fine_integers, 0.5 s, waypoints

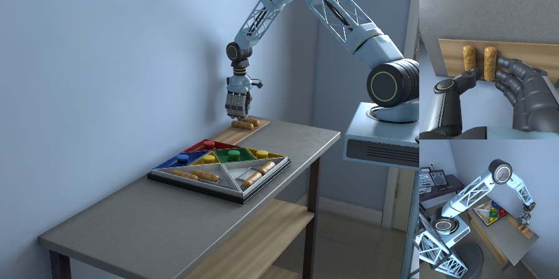R 687 -415 83, -3 -10 -99, 18 98 -11, 31, tips 0 -28 176, 30 26 178, 0 26 178, -30 27 178. Camera -6 1749 805, 34 -87 -35, -93 -36 0
68742,-41491,8284,-2827,-31023,1670,3101,0,-2818,17600,3034,2640,17832,0,2613,17845,-3034,2653,17836

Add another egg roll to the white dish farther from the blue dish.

68848,-41767,8112,-2806,-31110,1708,3246,0,-2988,17606,3034,2798,17831,0,2769,17842,-3034,2758,17833
